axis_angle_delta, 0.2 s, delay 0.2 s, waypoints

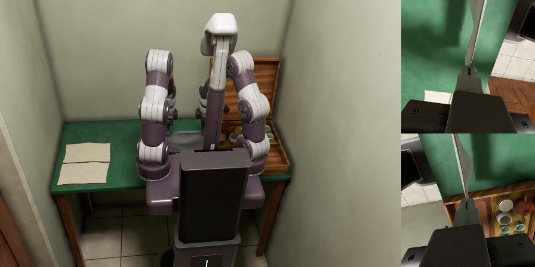R 345 -50 221, 1 1 -100, 100 0 1, 2. L 347 123 220, 0 1 -100, -100 0 0, 2. Base. Camera -942 195 1350, 74 -13 -66, -12 -99 6

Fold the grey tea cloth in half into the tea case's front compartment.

right position: -1.4 -4.4 0.6; rotation: -0.86 0.25 0.44 0.4; gripper: 0.0
left position: -0.4 -4.5 0.6; rotation: -0.94 0.33 0.08 0.8; gripper: 0.1
base: 0.0 0.0 0.0
